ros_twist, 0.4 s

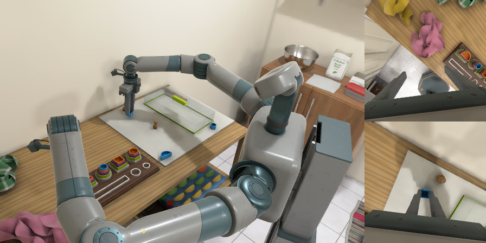R 749 -355 53, 1 0 -100, -5 -100 0, 27. L 553 368 226, -1 0 -100, 48 -88 0, 128. Base. Camera 86 917 1023, 23 -78 -58, -93 -36 11

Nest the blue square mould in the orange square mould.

right_twist: {linear: {x: -0.077, y: 0.196, z: 0.062}, angular: {x: 0.00, y: 0.01, z: -0.18}}
right_gripper: {position: 0.000}
left_twist: {linear: {x: 0.000, y: 0.000, z: 0.000}, angular: {x: 0.00, y: 0.00, z: 0.00}}
left_gripper: {position: 0.128}
cmd_vel: {linear: {x: 0.000, y: 0.000}, angular: {z: 0.000}}
